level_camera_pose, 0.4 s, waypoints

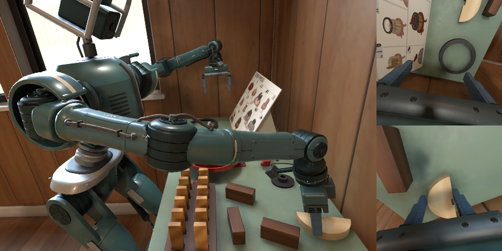R 269 452 420, 16 99 -5, 32 -1 95, 55. L 121 273 1120, 1 100 0, -100 1 8, 110. Base. Camera 480, -4 38 93, 100 10 0
R567613355516599495532499595055 L530568530501600500400501508110 B500500500

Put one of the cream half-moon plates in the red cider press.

R567609355516599495532499595040
